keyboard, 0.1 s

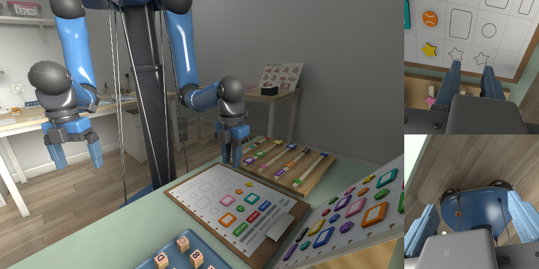R -346 246 452, 0 100 0, -100 0 5, 94. L 76 304 523, 0 100 -1, -68 1 74, 30. Base. Camera 362, -2 37 93, 100 5 0

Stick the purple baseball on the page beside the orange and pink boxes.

L> d5 w19
